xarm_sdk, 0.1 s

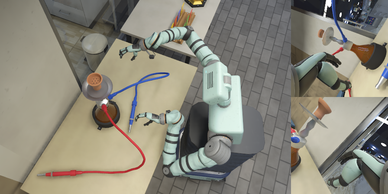R 625 -250 1074, 41 15 -90, 90 12 43, 55, tips 13 6 104, 18 73 105, 3 73 105. L 502 76 925, 68 27 -69, -73 16 -66, 55, tips 13 -5 104, 18 -73 105, 3 -73 105. Base. Camera 419 600 2260, 5 -46 -89, -99 -12 0
right.set_servo_cartesian([624.7, -250.3, 1074.1, 154.4, -5.2, 99.8])
right.set_gripper_position(576)
right.move_thumb(12.6, 5.7, 104.3)
right.move_index(17.6, 72.9, 105.3)
right.move_middle(3.1, 72.9, 105.0)
left.set_servo_cartesian([501.9, 75.8, 925.4, -136.1, 17.6, -85.9])
left.set_gripper_position(582)
left.move_thumb(12.7, -5.4, 104.0)
left.move_index(17.7, -73.0, 105.3)
left.move_middle(3.4, -73.3, 104.9)
base.move(0.0, 0.0, 0.0)

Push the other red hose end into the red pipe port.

right.set_servo_cartesian([624.9, -250.5, 1073.5, 154.4, -5.2, 99.8])
right.set_gripper_position(581)
right.move_thumb(12.6, 5.4, 104.3)
right.move_index(17.6, 73.1, 105.3)
right.move_middle(3.2, 73.1, 105.0)
left.set_servo_cartesian([495.2, 76.9, 918.7, -136.6, 17.5, -86.0])
left.set_gripper_position(585)
left.move_thumb(12.7, -5.3, 104.0)
left.move_index(17.7, -73.2, 105.3)
left.move_middle(3.4, -73.5, 104.9)
